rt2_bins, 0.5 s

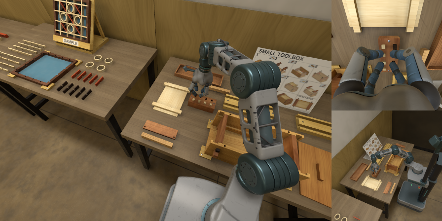R 623 233 919, 0 0 -100, 70 -71 0, 30, tips 0 -25 158, 24 0 158, 0 24 157, -24 0 158. Base. Head 22 54. Camera 8 191 1544, 54 22 -81, 37 -93 0

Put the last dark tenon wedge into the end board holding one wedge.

0 147 138 110 130 129 128 207 128 128 128 128 128 128 128 128 128 128 128 128 128 128 128 128 128
